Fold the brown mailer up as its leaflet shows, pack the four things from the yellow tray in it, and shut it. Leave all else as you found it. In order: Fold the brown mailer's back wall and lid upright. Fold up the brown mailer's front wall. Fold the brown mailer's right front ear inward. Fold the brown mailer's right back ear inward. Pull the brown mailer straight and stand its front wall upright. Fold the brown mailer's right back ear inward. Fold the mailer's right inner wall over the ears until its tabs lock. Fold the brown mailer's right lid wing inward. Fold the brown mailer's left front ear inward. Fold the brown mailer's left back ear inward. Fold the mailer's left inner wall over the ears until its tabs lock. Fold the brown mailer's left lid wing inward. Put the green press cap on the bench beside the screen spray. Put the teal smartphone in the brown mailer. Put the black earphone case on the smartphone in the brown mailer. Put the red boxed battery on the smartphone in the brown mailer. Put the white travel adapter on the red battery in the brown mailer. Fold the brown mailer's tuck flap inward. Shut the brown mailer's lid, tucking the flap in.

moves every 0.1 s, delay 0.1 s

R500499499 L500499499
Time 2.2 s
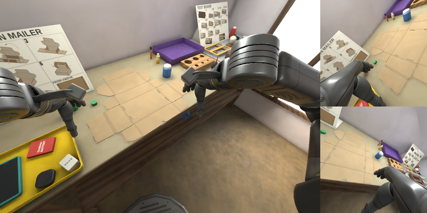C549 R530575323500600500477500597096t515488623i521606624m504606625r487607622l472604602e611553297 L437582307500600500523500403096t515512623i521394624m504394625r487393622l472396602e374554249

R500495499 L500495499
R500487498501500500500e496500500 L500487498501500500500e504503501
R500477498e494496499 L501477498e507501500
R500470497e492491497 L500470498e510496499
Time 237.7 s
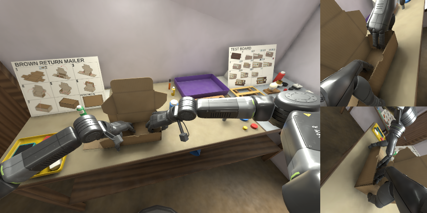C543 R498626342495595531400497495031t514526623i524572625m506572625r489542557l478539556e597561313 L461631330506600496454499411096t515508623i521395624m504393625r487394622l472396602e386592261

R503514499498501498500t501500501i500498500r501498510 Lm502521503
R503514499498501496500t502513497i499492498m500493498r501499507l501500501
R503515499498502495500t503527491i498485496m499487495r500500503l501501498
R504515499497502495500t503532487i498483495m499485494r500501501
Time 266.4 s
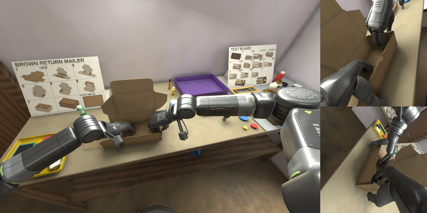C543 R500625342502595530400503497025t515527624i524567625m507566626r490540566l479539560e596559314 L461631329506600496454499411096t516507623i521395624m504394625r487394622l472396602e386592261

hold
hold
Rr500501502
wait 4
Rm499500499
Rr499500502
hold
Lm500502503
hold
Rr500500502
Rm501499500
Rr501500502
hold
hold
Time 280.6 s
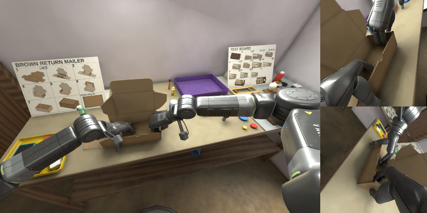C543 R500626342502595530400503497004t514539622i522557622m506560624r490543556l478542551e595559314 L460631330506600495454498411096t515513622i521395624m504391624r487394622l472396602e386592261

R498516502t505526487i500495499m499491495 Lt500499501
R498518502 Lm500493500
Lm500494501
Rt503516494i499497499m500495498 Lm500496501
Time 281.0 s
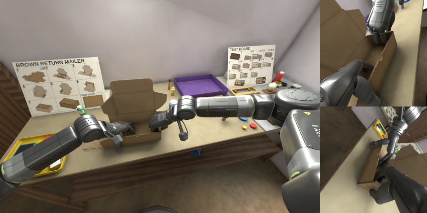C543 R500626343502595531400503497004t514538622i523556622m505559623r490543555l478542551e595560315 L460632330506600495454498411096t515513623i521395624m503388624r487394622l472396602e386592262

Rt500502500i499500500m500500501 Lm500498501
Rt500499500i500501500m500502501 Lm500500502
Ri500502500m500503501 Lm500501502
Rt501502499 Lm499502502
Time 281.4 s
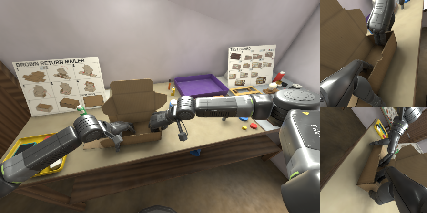C543 R499627343502595531400503497011t513533624i522557622m505560624r490543553l478542551e595560315 L460632330506600495454499411096t515512623i521395624m505388624r487394622l472396602e386592262

Ri500501500r500500502 Lm499503502
Ri500498500 Lm498504503
Rt501506498i500497500 Lt500499500m498506503
Lm498507503
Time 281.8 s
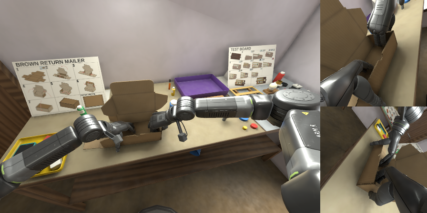C543 R499627343502595531400503497012t513532623i522557622m505561624r490543553l478542551e595560315 L460632330506600495454499411096t515512623i521395624m505388624r487394622l472396602e386592261

Rt501507498r500500503 Lm498508503
Rt502508498 Lm499508503
Lm499509503
Rt502509498r500500504 Lm499510504
Rt502510497 Lm499511504
Lt500499500m499511504
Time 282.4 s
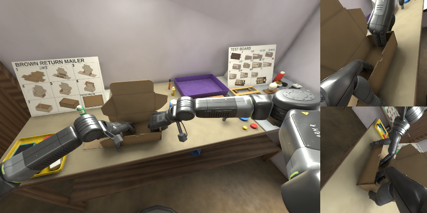C543 R499627343502595531400503497010t513533623i522555622m505561624r490543553l478542551e595560314 L461631330506600495454499411096t515512623i521395624m504389624r487394622l472396602e386592261

Rt502510497r500500504 Lm499512504
Rt502511497r500500505 Lt500498500m499513503
Rt502511496 Lm499513503
Lt500498500m499514503
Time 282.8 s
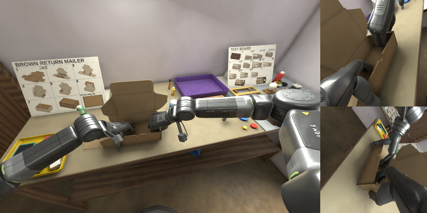C543 R499627342502595532400503497009t513534623i522555622m505561624r490543554l478542551e595560314 L461631330506600495454499411096t515510623i521395624m504390625r487394622l472396602e386592261

Rt503512496r499500505 Lm499514503
Rt503512496 Lt501498501m499515504
Rr499500505 Lt501498501m499516504
hold
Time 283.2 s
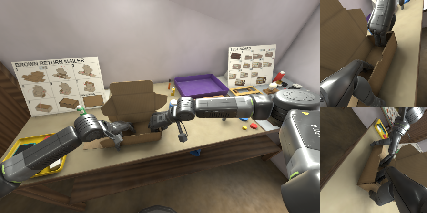C543 R499627342502595532400503497009t513534623i522555622m505561624r490543554l478542551e595560314 L461631330506600495453499412096t516509623i521395624m504391625r487394622l472396602e386592261

Rt503513495r500501505 Lm500517503
Rt504513495 Lt499499500
Lm500518503
Rr500500505 Lm500519504
Rt504513495 Lt499500500
Rt504514495i500499499
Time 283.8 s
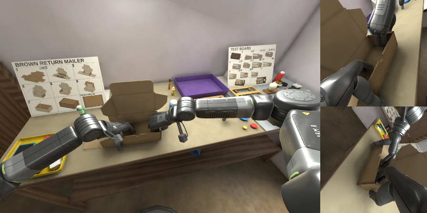C543 R499627342502595532400503496008t513535623i522555621m505561624r490543555l478542551e595560314 L461631331506600496453499411096t515508623i521395624m504392625r487394622l472396602e386592261

Lm500520503
hold
Rt504515495 Lm500521503
hold
Rt505515495 Lm500521503
Rt505516495 Lm500522503
Rt505516494
Lm500523503
Rr500500505
Ri500498500
Lm500524503
Lm500524502
Rt505516494
Lm500525502
hold
Lm500525502
Ri499498499
Lm500526502
Lt500499500
hold
Ri500498499
Lm500527502
Rr500499505
hold
Rt506517494 Lm500527502
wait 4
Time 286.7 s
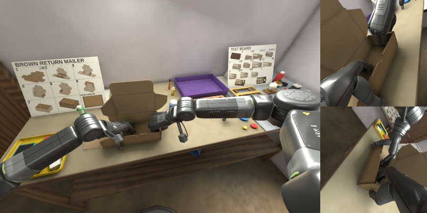C543 R499627342502595532400503496008t514535623i522555622m505561624r490543555l478542551e595560314 L461631331506600496453499412096t516507623i521395624m504395625r487394622l472396602e386592261

hold
Ri500498499r500500504 Lm500525503
hold
Lm500524503
Lm500523502
hold
Lm500522502
Rt505516494r500499504
Lm500521502
hold
Lm500520502
Ri500498499
Lm500519502
hold
hold
Lm500518502
hold
Lm500517502
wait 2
Lm500517503
Lm500516503
hold
Ri499498499
R501510501t505515494i499499499m500502500 Lm500516503
R500503501t505514494i499500499 Lm500515503
R499495501t505513495i500501499m500503500
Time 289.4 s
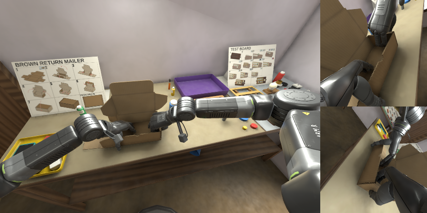C543 R499627342502595532400503496008t514535623i522555621m505562624r490543555l478542551e595560314 L461631331506600496453499411096t516507623i521395624m504395625r487394622l472396602e386592261

R499487501t506506497i501507502m501504501r500498509l501498503
R498478501498500501500t505504498i501508503r500498509 Lm500514503
R497469500499500502500t503497500i501513503m501506501r500498506l501498505e504484498
R498465498500499502500t501496501i501507502m500503501e505483497 Lm499512503
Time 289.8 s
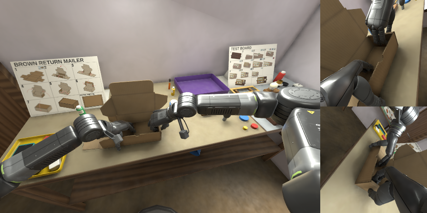C544 R500622341503596530400504497013t519537622i523563624m506566625r490541564l478540554e596558313 L461631330506600496454499411096t516507623i521395624m505396625r487394622l472396602e386592260

R501465494500499503500t499490501i501508501m500506500l500499504e509484494
R506471487t498492502i501502501m500502501l500500502 Lm499512503
R513481477t497487502i500506501m500506500l500500502 Lm499511503
R515489473t497490501i500504500l500500502
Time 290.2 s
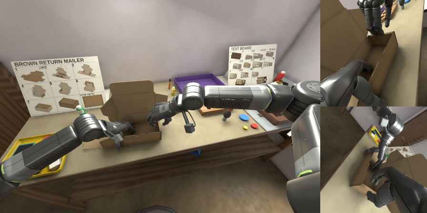C543 R501610338499596530400501496029t518527623i524571625m506571625r490540566l478539558e600552311 L461631330506600496453499411096t516507623i521395624m505396626r487394622l472396602e386592261

R510495481i500504500
Rt498496500 Lm499510503
hold
Lt499504500
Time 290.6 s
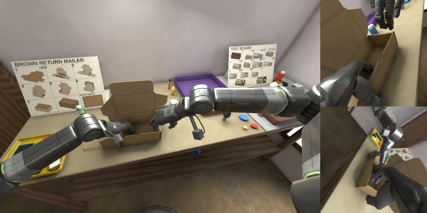C543 R505607332499595530400500496042t515518624i524576625m506575625r490540566l478539560e605551307 L461631330506600495454499411096t516507623i521395624m504395626r487394622l472396602e386592261

Rr500500501 Lm499509503
Lt499504499m499509502
Lt500501499
R502500506498502501500t500498500i500502500m500502500
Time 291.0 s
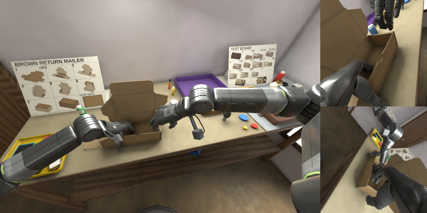C543 R505607332499596530400501496043t515518624i524576626m506575625r490540566l478539560e605551307 L461631330506600495453499412096t515512623i521395624m504395625r487394622l472396602e386592261

R510498516493507501500 Lm499509503
R518497526489513502500t500497500i500504500m500504500
R523496532487515502500 Lt500499500
R523497532486516502500t500496500i500504500m500504500 Lt500498500m498508503
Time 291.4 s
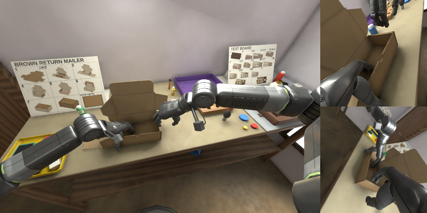C543 R511607339500598518400499510049t515515624i524579626m506579625r490540566l478539560e607552305 L461631330506600495453499412096t515512622i521395624m504395625r487394622l472396602e386592261

R522496532486515502500 Lt500498501
R522497532487516502500t500496500i500503500m500503500e502498498 Lt500500501
R523497532487516502500m500503500e501498499 Lt500500501m499507503
R523496532487516502500t500497500i500503500m500504500e500499500
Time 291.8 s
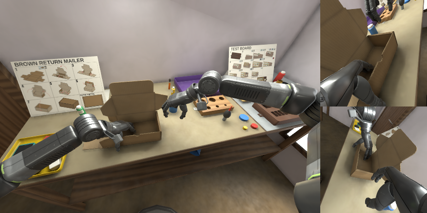C543 R519606349500600502404499528056t514512624i524582626m506582625r490540566l478539560e608552304 L461631330506600495453499412096t515512623i521395624m504395625r487394622l472396602e386592261

R522497532487515502500t501497500i500503500e499501501 Lt499500500
R517497534488514502500i500503500e492500507
R507497539491510501500m500501500 Lm499507503
R493496540495506500500t500499500
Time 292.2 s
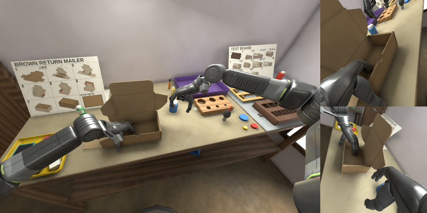C543 R526604363495599485412503547062t515509624i524586626m507585625r490540566l478539560e605552306 L460631330506600495453499412096t515512623i521395624m504394625r487394622l472396602e386592261

R478496534498503500500
R471497520 Lt501499500
R470498499
R478499482 Lm499506503
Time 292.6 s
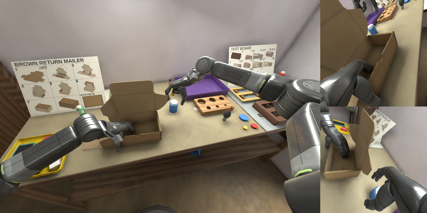C543 R519603371494598483413504549063t515508624i524586626m507586625r490540566l478539560e597552313 L461631330506600495453499412096t515512623i521395624m504395625r487394622l472396602e386592260

R491500474e512493492
R502501474501501500500 Lt500499500
R504502474501502499500
R500503474502504498500 Lt499500500m499505503
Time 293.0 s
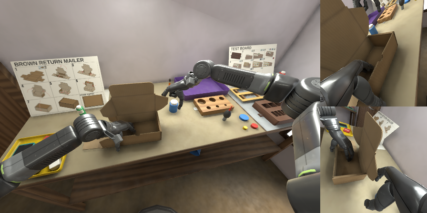C543 R516603362494599484413503550064t515508624i524587625m507586625r490540566l478539560e599550311 L461631330506600495453499412096t516511623i521395624m504395625r487394622l472396602e386592261

R495502474504505499500i500498500 Lt499501500
R491502475506505500500i501497500
R486500476508505501500i501496500 Lt500501500m499504503
R482498479509505502500
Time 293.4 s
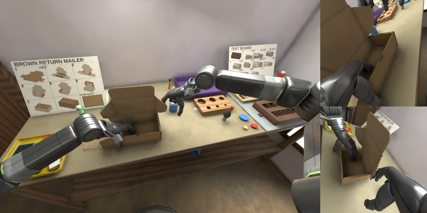C543 R514603351494600492418500557063t515508624i523587625m507586625r490540566l478539560e605548306 L461631330506600495453499412096t515512623i521395624m504395625r487394622l472396602e386592260

R478496484511505503500i501497500
R475495490512504504500 Lm499504503
R473495495511505506500i502500500e493501506 Lt500499500
R472497498510505507500i502501500e491504508 Lm499504503
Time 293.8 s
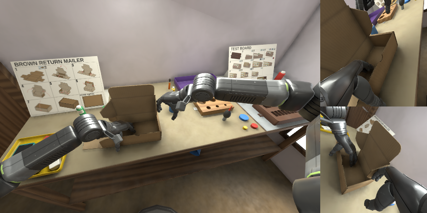C543 R506602347489599507422487561062t515508624i523583625m506585625r490540566l478539560e604548307 L461631330506600495454499411096t515513623i521395624m504394625r487394622l472396602e386592261

R471499501509506508500i502502500e489508510
R471502503508506508500i500502500m501502500 Lm499503503
R472505506507507507500i499502500
R474508508507508506500m501503500
